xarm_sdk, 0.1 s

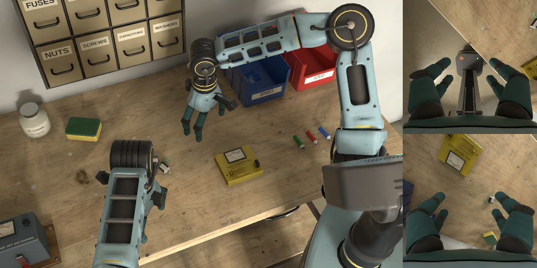R 453 -324 177, -1 -2 -100, 21 98 -2, 86, tips 19 -50 131, 19 52 131, -19 52 131, -19 -52 131. L 456 0 212, 0 0 -100, 0 -100 0, 66, tips 19 41 131, 19 -41 132, -19 -41 132, -19 41 132. Camera 179 355 1060, 24 -57 -79, -92 -39 1
right.set_servo_cartesian([452.5, -323.6, 177.4, -178.9, -0.4, 167.9])
right.set_gripper_position(654)
right.move_thumb(18.6, -50.5, 130.7)
right.move_index(18.6, 51.7, 131.1)
right.move_middle(-18.6, 51.7, 131.1)
right.move_ring(-18.6, -51.7, 131.1)
left.set_servo_cartesian([455.9, -0.3, 211.8, -180.0, 0.0, 0.1])
left.set_gripper_position(500)
left.move_thumb(18.6, 41.0, 131.4)
left.move_index(18.6, -40.9, 131.7)
left.move_middle(-18.6, -40.9, 131.7)
left.move_ring(-18.6, 40.9, 131.7)

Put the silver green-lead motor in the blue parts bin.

right.set_servo_cartesian([494.5, -269.2, 152.5, -179.8, 0.2, 162.5])
right.set_gripper_position(580)
right.move_thumb(18.6, -44.5, 130.7)
right.move_index(18.6, 46.7, 131.1)
right.move_middle(-18.6, 46.7, 131.1)
right.move_ring(-18.6, -46.7, 131.1)
left.set_servo_cartesian([455.7, -0.3, 211.7, -180.0, 0.1, 0.1])
left.set_gripper_position(409)
left.move_thumb(18.6, 43.0, 130.4)
left.move_index(18.6, -42.9, 130.7)
left.move_middle(-18.6, -42.9, 130.7)
left.move_ring(-18.6, 42.9, 130.7)
